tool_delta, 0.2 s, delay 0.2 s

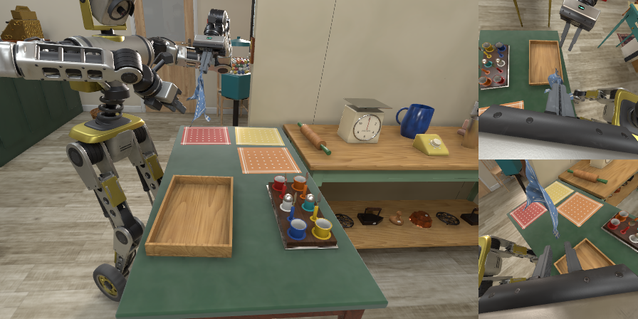R -175 233 761, 35 65 68, 89 0 -46, 25. L -115 145 937, -18 74 -64, -96 0 26, 2. Base. Camera 543, 2 46 89, 100 -4 0

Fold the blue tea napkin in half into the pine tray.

R499500491500501500500 L500500500500500500498 B500500500
